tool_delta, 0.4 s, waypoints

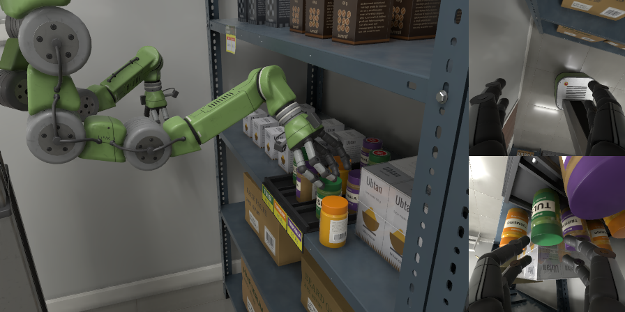R 203 384 793, 54 72 -44, 63 0 78, 53, tips 19 -34 147, 18 35 147, -18 34 146, -18 -35 147. L -294 459 1361, 0 100 0, 49 0 -87, 126, tips 18 74 147, 18 -74 147, -18 -74 147, -18 74 147. Base. Camera 496, -2 39 92, 100 4 0

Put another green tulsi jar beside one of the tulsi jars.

R507500507500501500478t500523494i500468490m500469491r500532490 L500500500 B500500500
